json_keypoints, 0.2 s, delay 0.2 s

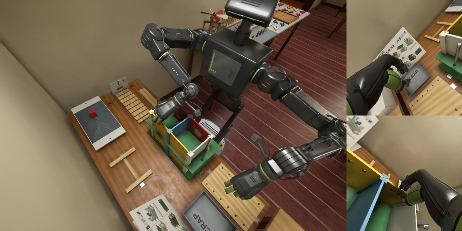R 492 -52 277, 20 -29 -93, 96 -12 25, 12, tips 15 33 124, 24 58 125, 6 60 125, -10 43 56, -22 42 52. L 493 372 308, 0 -1 -100, -95 32 -1, 21, tips 15 -29 124, 24 -64 126, 7 -65 125, -10 -41 66, -22 -39 60. Base. Camera 760 285 939, -42 -39 -82, -72 70 4
{"right": {"points": [467.4, -17.0, 388.9, 476.8, -50.3, 272.9, 507.1, -54.0, 280.7], "thumb": [14.8, 32.7, 124.2], "index": [24.2, 58.3, 125.2], "middle": [6.4, 60.2, 125.5], "ring": [-10.1, 42.6, 56.5], "little": [-22.0, 41.6, 51.5]}, "left": {"points": [492.3, 374.0, 428.0, 473.4, 378.9, 307.9, 511.9, 365.8, 308.2], "thumb": [15.0, -28.9, 124.0], "index": [23.7, -64.4, 125.6], "middle": [6.7, -64.8, 125.3], "ring": [-10.1, -40.5, 66.1], "little": [-21.6, -38.7, 59.7]}, "base": [0.0, 0.0, 0.000]}

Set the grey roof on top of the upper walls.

{"right": {"points": [476.1, -35.2, 416.5, 478.0, -64.1, 298.6, 513.9, -69.7, 306.4], "thumb": [14.8, 30.7, 124.2], "index": [24.2, 62.3, 125.1], "middle": [6.4, 63.4, 125.4], "ring": [-10.0, 40.9, 62.2], "little": [-21.2, 38.8, 58.1]}, "left": {"points": [492.1, 374.1, 428.1, 473.2, 379.0, 307.9, 511.8, 365.9, 308.2], "thumb": [15.0, -28.1, 124.1], "index": [23.7, -65.2, 125.6], "ring": [-10.2, -40.7, 65.9], "little": [-21.1, -38.8, 59.3]}}
